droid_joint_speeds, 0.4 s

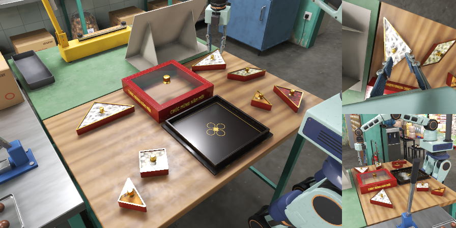R joints -2 65 -13 53 10 62 45, 700 -53 101, 2 -5 -100, -79 -61 2, 44. Torso joints 411. Camera -163 701 656, 66 -39 -64, -52 -85 -2

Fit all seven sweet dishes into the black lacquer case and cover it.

[0.07, 0.23, -0.01, -0.36, 0.03, 0.12, 0.12, 0.68, 0.000]
